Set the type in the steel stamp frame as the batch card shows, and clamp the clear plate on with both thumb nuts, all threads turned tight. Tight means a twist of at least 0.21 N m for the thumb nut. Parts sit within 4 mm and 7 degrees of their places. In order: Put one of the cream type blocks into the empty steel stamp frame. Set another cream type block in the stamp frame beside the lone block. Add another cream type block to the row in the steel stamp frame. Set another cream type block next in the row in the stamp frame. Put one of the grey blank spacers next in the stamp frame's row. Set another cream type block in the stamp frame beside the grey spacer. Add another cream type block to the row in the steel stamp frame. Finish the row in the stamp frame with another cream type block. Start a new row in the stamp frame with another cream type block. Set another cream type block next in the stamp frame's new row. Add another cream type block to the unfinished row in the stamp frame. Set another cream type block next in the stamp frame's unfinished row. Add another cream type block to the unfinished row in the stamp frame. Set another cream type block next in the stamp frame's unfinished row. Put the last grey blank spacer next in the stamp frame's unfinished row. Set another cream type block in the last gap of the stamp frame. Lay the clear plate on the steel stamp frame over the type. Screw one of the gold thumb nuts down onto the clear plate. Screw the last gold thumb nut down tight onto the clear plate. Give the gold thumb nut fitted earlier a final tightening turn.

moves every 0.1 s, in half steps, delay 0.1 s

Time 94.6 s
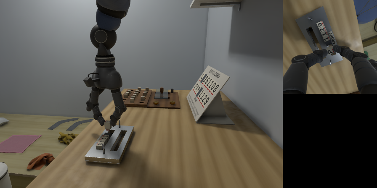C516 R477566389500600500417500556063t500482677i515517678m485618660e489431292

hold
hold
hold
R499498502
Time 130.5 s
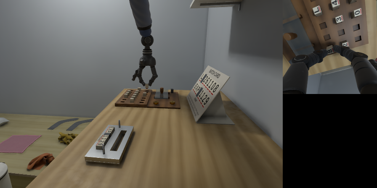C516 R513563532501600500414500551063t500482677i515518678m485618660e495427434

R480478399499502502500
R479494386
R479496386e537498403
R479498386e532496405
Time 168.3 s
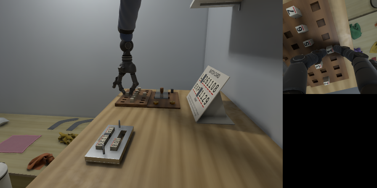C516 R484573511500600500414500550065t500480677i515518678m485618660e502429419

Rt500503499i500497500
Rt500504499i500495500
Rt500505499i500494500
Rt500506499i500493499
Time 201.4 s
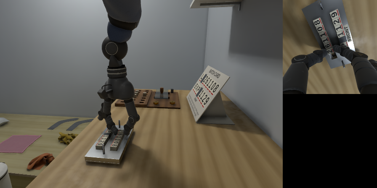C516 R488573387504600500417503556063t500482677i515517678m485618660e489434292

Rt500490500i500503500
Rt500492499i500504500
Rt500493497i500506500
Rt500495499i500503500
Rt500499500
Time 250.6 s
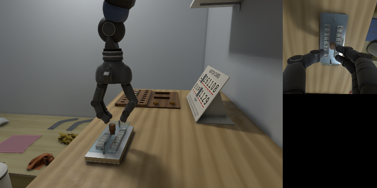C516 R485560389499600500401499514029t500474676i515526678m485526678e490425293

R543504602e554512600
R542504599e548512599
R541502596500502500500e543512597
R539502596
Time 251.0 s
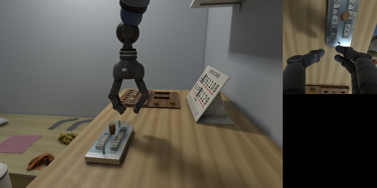C516 R495562410498600499401498514029t500473676i515525678m485525678e500427313

R541502596
R541504596
R541504595
R541504595
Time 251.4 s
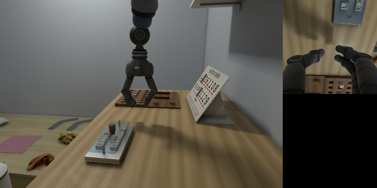C516 R504563431498600499401498515029t500473676i515525678m485525678e507427334

R541502595501502498500
R540502594
R540502594
R541504595e510502603
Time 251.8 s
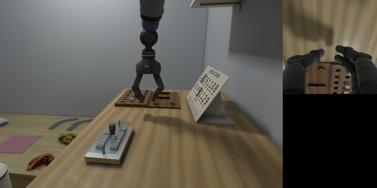C516 R513564451498600499401498515029t500473676i515525678m485525678e511428355

R540504594e505498606
R536504586
R530508570
R520514547502500496500
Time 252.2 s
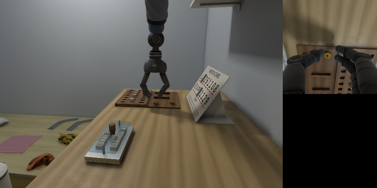C516 R522567469498600499401498515029t500473676i515525678m485525678e511428374

R511516526
R503512510
hold
hold
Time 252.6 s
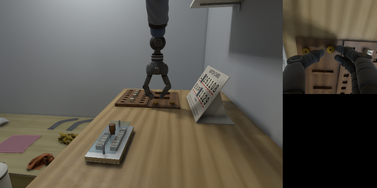C516 R523570473499600499401499515029t500473676i515525678m485525678e511429379

hold
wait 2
R498496495
hold
hold
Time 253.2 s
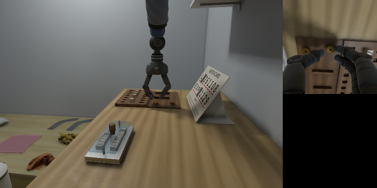C516 R523569473499600500401500515029t500473676i515525678m485525678e511429378

hold
R499510497501502498500
R499524497
R499528497
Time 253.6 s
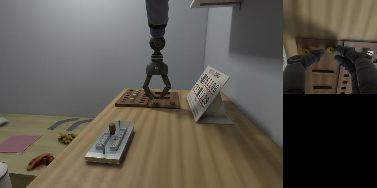C516 R524571473500600500401500516029t500473676i515525678m485525678e511430379

R498520499
R498512499
R497506497
R497502497
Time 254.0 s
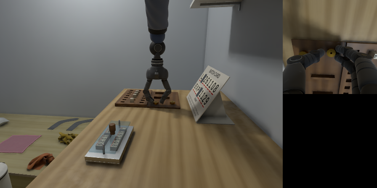C516 R524576473500600500401500516029t500473676i515525678m485525678e511431381

hold
hold
Rt500504500i500497500m500497500
Ri500496500m500496500
Rt500505500m500496500
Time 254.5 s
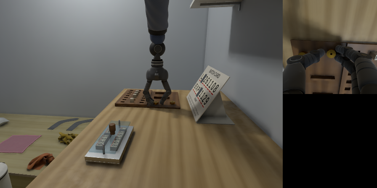C516 R524576473500600500401500516027t500475676i515524678m485524678e511431381

Rt500505500i500496500m500496500
Rt500504500i500496500m500496500
Rt500499500m500501500
Ri500496501
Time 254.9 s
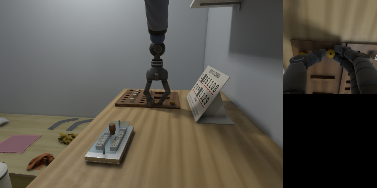C516 R524576473500600500401500516019t500479677i515520678m485521678e511431381

Rt500499500i500496501
Ri500496500
Ri500494500
Ri500499500
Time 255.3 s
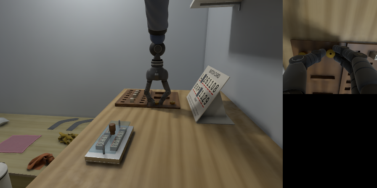C516 R524576473500600500401500516019t500477677i515516678m485522678e511431381

Rt500504499i500497499m500498500
Rt500506498m500497499
Rt500505498i500497498
Rt500505498i500496498m500496499
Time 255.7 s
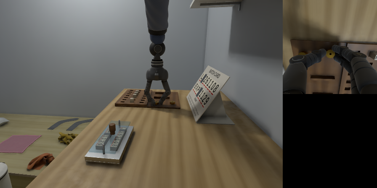C516 R524576473500600500401500516017t500479676i515515678m485522678e511431381

Rt500506498i500495498m500495499
Ri500494498
Rt500506498
hold
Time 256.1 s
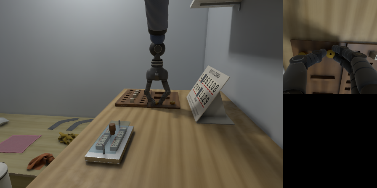C516 R524576473500600500401500516016t500479676i515514678m485521678e511431381

R498494499m500495498
R496478498
R496458494500496500500
R485446474500478500500
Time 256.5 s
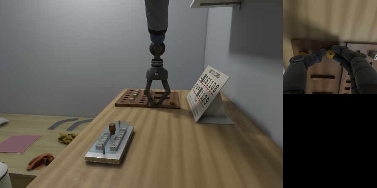C516 R524574473500600500401500516016t500479676i515514678m485521678e511430379

R473444455500456500500
R462460435500430500500
R455478424500410500500t500508497i500494498m500494498
R455490419498402499500t500509497i500493498
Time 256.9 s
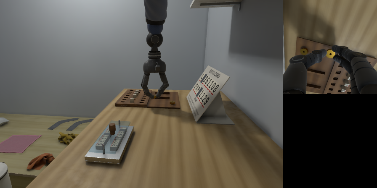C516 R518565462501600500403501477016t500479676i515514678m485521678e511428363

R455494419498400499500m500493498
R454494421499400502500
R453492418499400502500i500493497
R453492418500400500500e487502421
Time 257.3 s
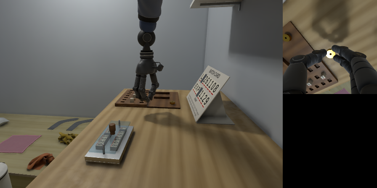C516 R509564446501600500443501418015t500480676i515514678m485521678e510427347

R453492418500400500500e484506422
R453492420499400502500e481506423
R454492421499400502500e481502425
R454494421499402502500e479498429
